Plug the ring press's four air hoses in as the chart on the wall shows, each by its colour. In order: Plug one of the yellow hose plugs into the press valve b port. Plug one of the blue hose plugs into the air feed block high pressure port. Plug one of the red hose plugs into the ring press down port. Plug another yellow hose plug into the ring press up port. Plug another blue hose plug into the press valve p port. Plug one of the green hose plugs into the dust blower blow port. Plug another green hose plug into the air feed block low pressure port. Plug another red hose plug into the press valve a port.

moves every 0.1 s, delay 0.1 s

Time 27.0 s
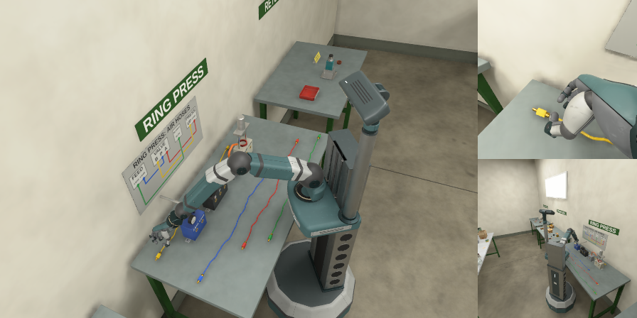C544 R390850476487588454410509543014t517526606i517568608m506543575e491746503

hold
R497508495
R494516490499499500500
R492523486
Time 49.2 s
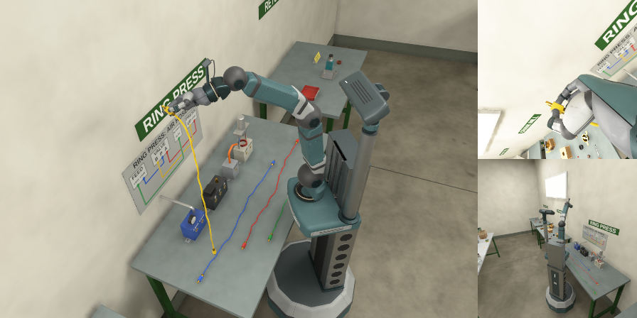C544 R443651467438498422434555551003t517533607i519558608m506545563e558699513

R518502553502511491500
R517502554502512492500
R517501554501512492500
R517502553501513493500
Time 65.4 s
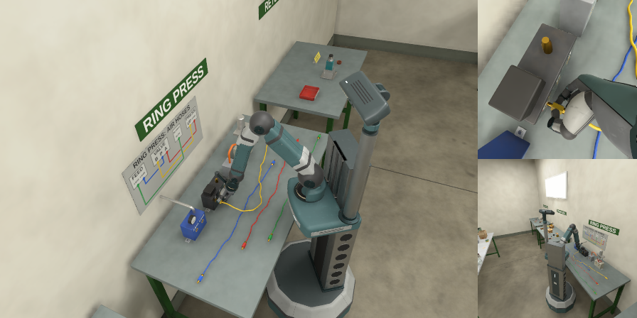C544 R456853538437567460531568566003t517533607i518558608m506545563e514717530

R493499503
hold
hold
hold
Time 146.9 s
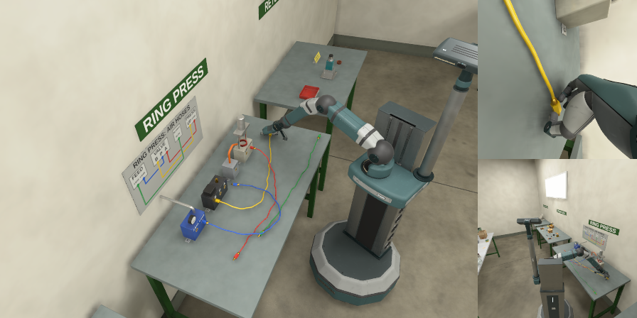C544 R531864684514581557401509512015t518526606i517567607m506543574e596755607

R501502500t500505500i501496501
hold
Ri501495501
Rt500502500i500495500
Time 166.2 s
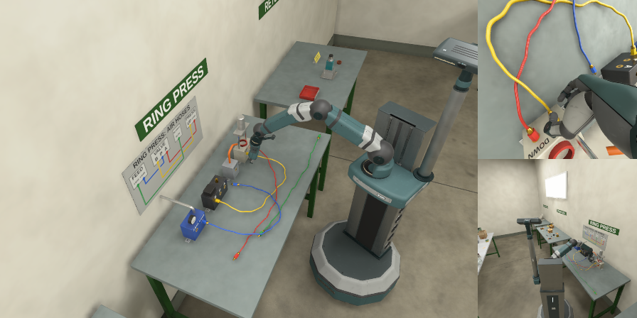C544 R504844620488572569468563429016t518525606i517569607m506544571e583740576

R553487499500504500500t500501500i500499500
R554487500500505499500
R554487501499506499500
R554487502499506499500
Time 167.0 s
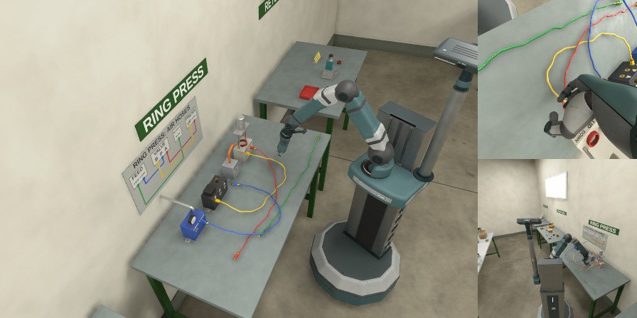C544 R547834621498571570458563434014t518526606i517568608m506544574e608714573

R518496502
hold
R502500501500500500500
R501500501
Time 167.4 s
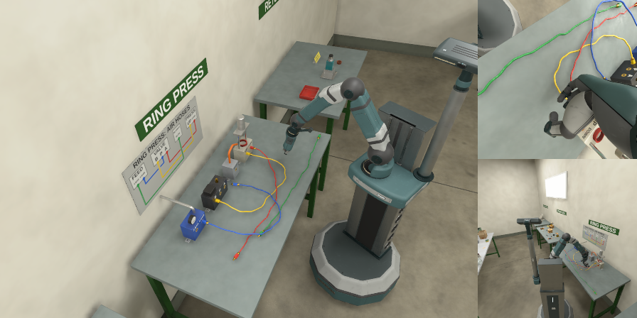C544 R554832621501572570457563435014t518526606i517568608m506544574e613711572

hold
hold
hold
B502500500
B508500500
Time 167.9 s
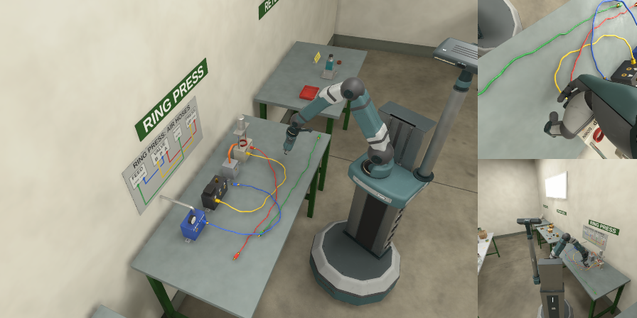C544 R554832621500572570457563436014t518526606i517568608m506544574e613711572

R499500500 B517500501
B526500502
B535500503
B543500503
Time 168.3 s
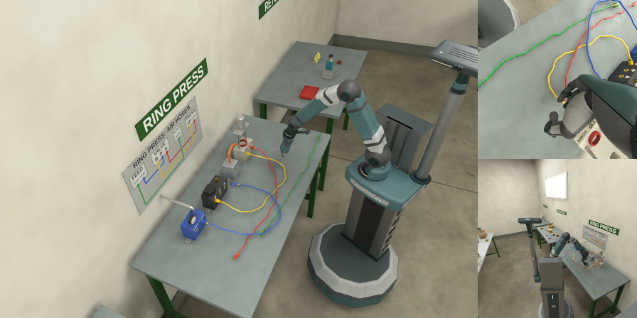C544 R548832616500572570457563435014t518526606i517568608m506544574e608711568

B551500504
B557500504
B562500505
B566500505
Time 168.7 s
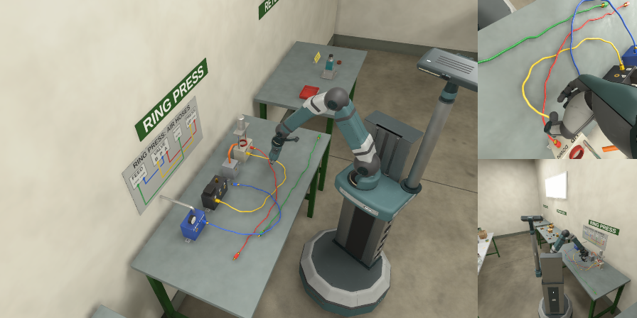C544 R531832601500572570457563435014t518526606i517568608m506544574e593711554

B570501505
B573500505
B574500503
B574500503
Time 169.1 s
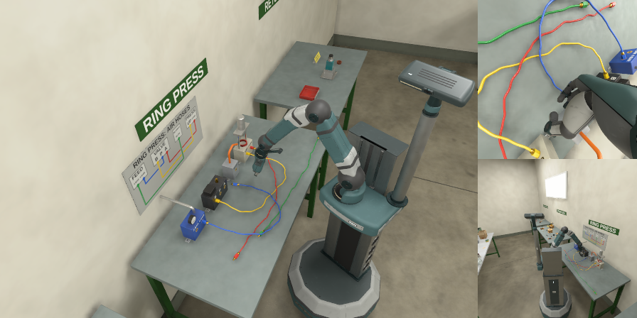C544 R508832581499572570458563434014t518526606i517568608m506544574e571711535

B572501505
B570501505
B567500504
B562500502
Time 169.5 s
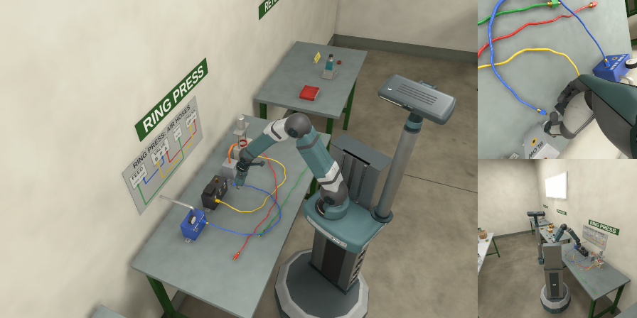C544 R485832559498572570459563434014t518526606i517568608m506544574e549711514

B556500503
B550500504
B542500503
B534500503
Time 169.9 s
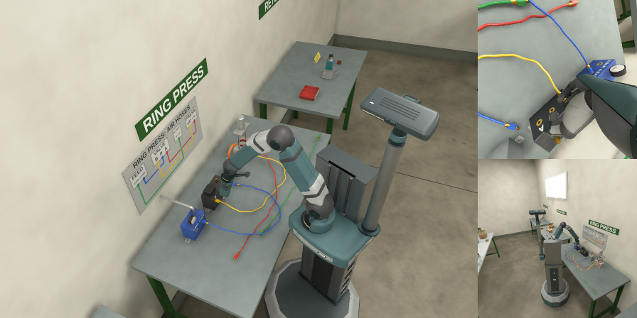C544 R468832543497572570460563434014t518526606i517568608m506544574e531711498

B525500502
B517500501
hold
hold
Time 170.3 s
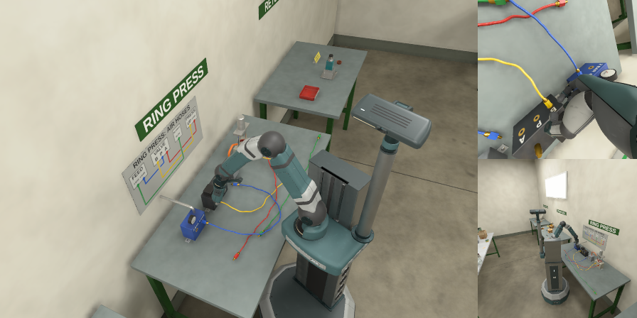C544 R460832536497572570460563433014t518526606i517568608m506544574e522711490

hold
hold
hold
hold
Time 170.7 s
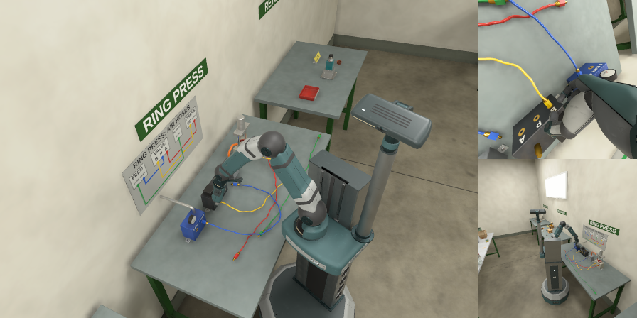C544 R460832536497572570460563433014t518526606i517568608m506544574e522711490

hold
R503500502499507502500
R507500504498515504500
R511499507497522507500
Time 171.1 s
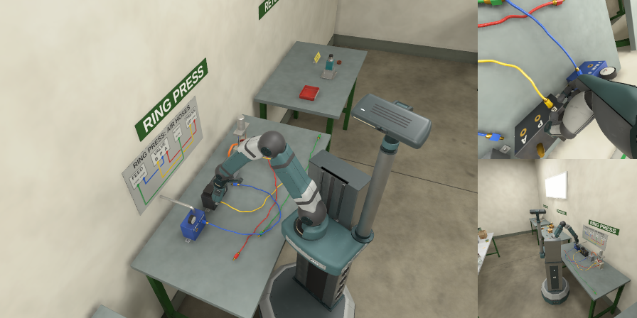C544 R461832537500572569455561436014t518526606i517568608m506544574e522711490

R513499508496526508500
R514500508495528509500
R513500509495528509500
R513500510495528509500
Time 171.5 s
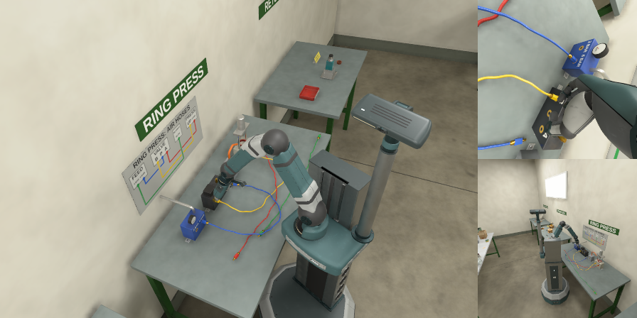C544 R467832540516578561427551454014t518526606i517568608m506544574e525709491

R513500510495528510500
R513501511495527510500
R513502511495527510500
R512502512495528511500
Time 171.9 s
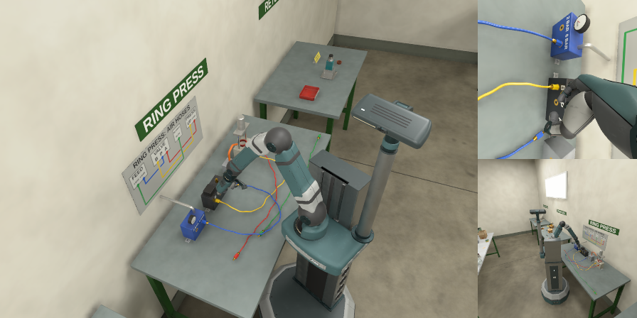C544 R473833544526585546409537484014t518526606i517568608m506544574e528709492

R512503511495527511500
R512503512495527511500
R512504512495527512500
R512505513495527512500
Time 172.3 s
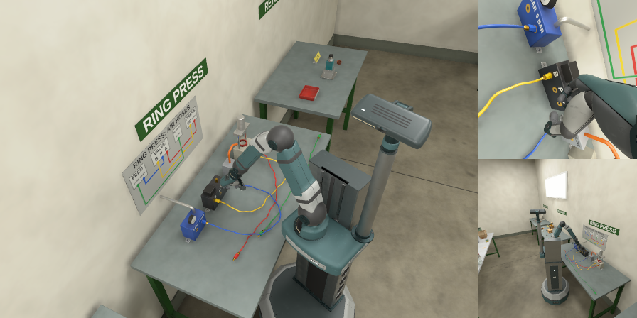C544 R477834548527592528404522519014t518526606i517568608m506544574e531708495

R512505513494527512500
R511505513494527513500
R511506513495526513500
R511508513495526514500
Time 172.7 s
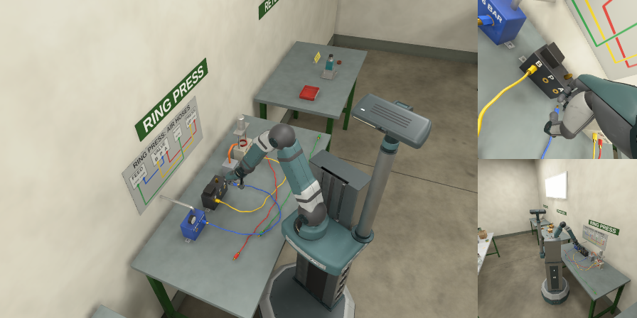C544 R481837552517598510416509553014t518526606i517568608m506544574e532709498

R510508513495526514500
R510509514495525514500
R510510514495525515500
R509511514495525516500
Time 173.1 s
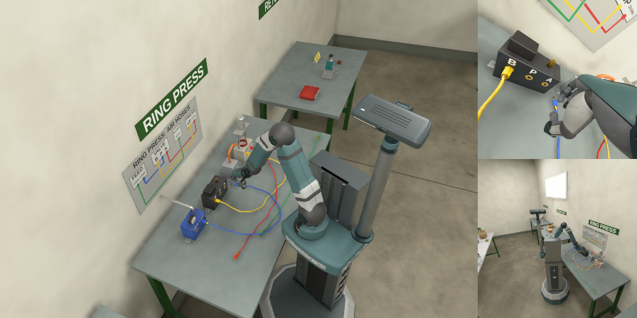C544 R484840558499600499439500579014t518526606i517568608m506544574e532711502

R508512515495525516500
R507513515495524517500
R507514515495524517500
R507515515495524518500
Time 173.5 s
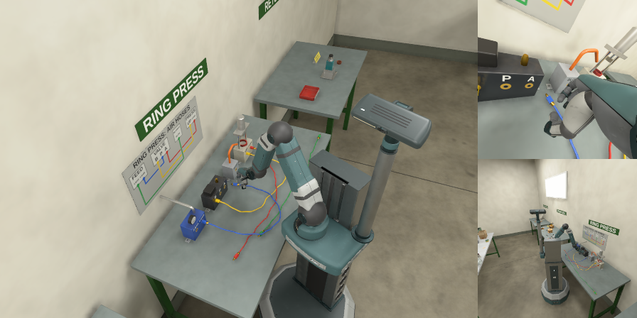C544 R485845563474597495471497596014t518526606i517568608m506544574e531715509

R507515516495524518500
R506516515495522518500
R505516514495521518500
R504514512496518516500
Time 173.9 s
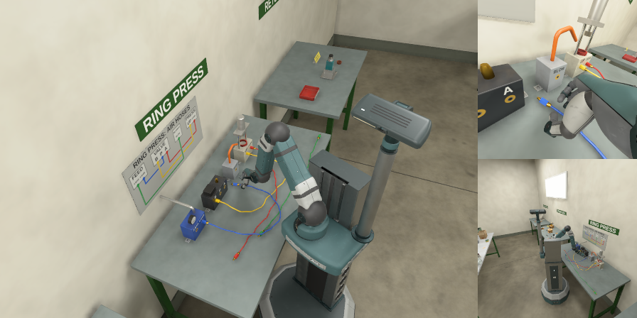C544 R486851570450586500504503600014t518526606i517568608m506544574e529722517

R504511510497514512500
R503506506498508507500
hold
hold
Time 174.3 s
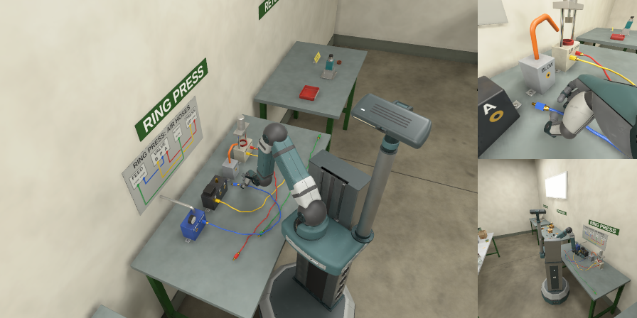C544 R487855573438578505520509598014t518526606i517568608m506544574e528728523

hold
hold
R492505504500499500500
R484509508501497500500
R478513511501497500500
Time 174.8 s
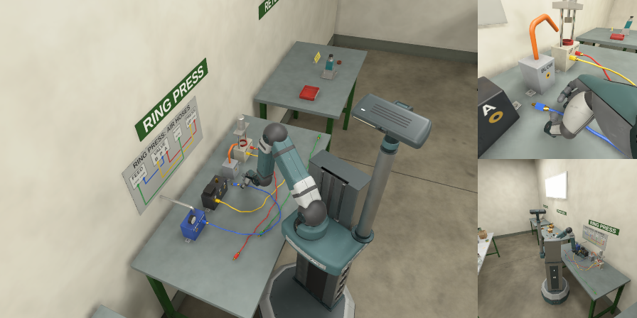C544 R486855574438578505519509598014t518526606i517568608m506544574e527728523

R478513511500497500500
R483513509500498500500
R489513506500498500500
R493513503
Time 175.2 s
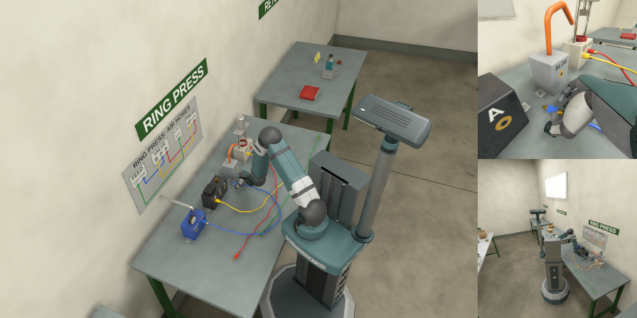C544 R477861578438578503515508598014t518526606i517568608m506544574e522735526

R496511501
R499506500
hold
Rm500500501
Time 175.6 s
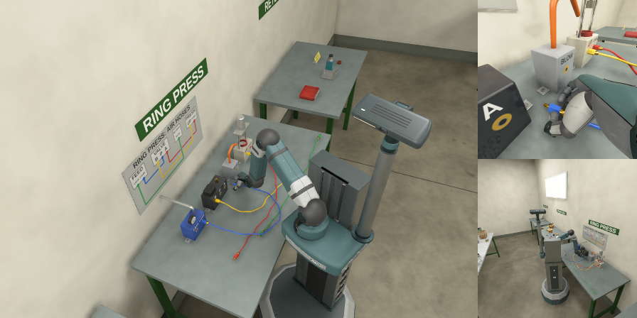C544 R475864579438578503514508599014t518526606i518567607m506544574e520739528

R500502499t499499500i500496501
hold
Ri500496501
Ri500496501
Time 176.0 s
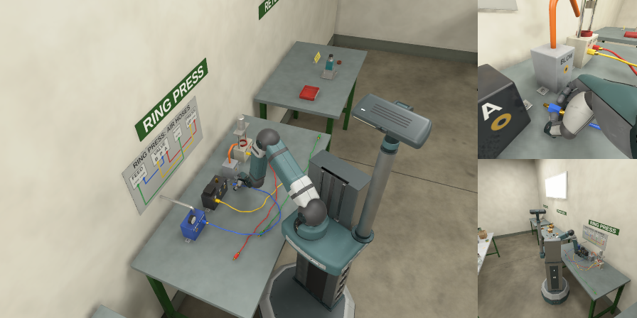C544 R476864579438578503514508599013t517525606i518564607m506544575e520739528

Ri500496501
Ri500496500
Ri500495500
Ri500496500
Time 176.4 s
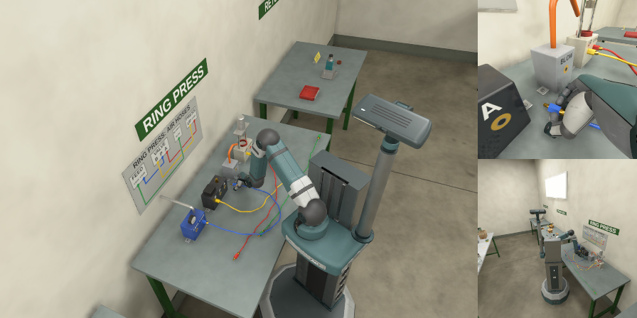C544 R476865579438578503514508599011t517525606i518559607m506544575e520739528

Ri500496501
Ri500500501
Rt501511496i502492495m500500498
Rt503522491i504484488m500500497
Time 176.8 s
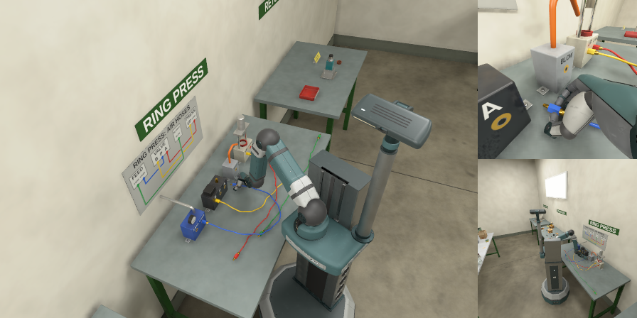C544 R476865579438578503514508599009t517525606i519556608m506544575e520739528

Rt503528486i505478482m500500497
R500501500m500500497
Rt503527483i506476481m500500497
Ri506475481m500500497
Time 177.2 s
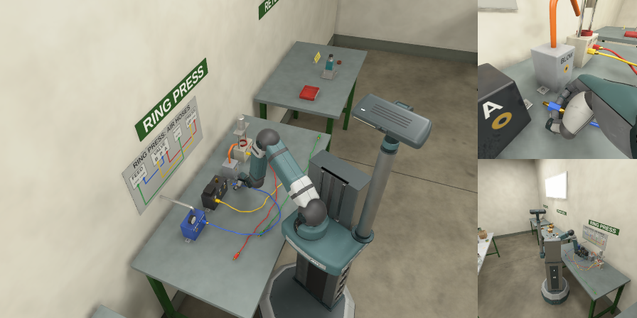C544 R476865578438578503514508599004t518531607i519556607m506544570e520739528

Rm500500497
hold
Ri506474479m500500497
hold
Rm500500497
hold
